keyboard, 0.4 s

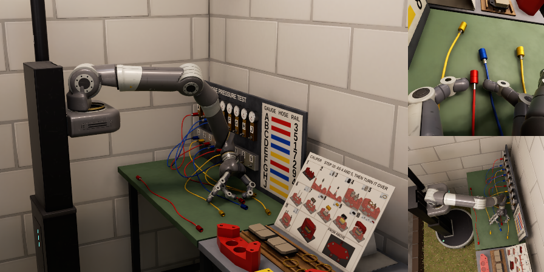R 142 812 2066, 20 70 -68, -91 -11 -39, 25, tips 0 -26 158, 30 125 157, 0 23 160, -30 124 157. Base. Camera 830, 0 26 97, 100 1 0

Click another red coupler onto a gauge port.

> d2 f6 s2 x13 thumb 0 3 0 middle 0 -5 0
